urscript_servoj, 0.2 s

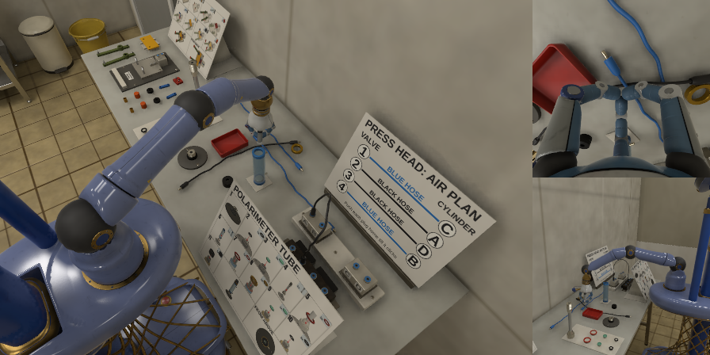R joints -15 72 8 50 -3 57 88, 658 219 40, 1 9 -100, 37 -93 -8, 4, tips 0 -10 133, 9 5 132, -8 5 132. Torso joints 594. Base. Camera 154 -491 982, 35 47 -81, 80 -60 0
servoj([-0.2636, 1.2521, 0.1355, 0.8669, -0.0581, 0.9881, 1.5279])
rq_move(249)
set_thumb([0.000, -0.010, 0.133])
set_index([0.009, 0.005, 0.132])
set_middle([-0.008, 0.005, 0.132])
set_torso([0.594])
set_base([0.000, 0.000, 0.0000])

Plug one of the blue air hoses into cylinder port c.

servoj([-0.3034, 1.3033, 0.1217, 0.7754, -0.0678, 1.0396, 1.5517])
rq_move(216)
set_thumb([0.000, -0.021, 0.133])
set_index([0.019, 0.011, 0.132])
set_middle([-0.018, 0.011, 0.132])
set_base([0.000, 0.000, 0.0004])
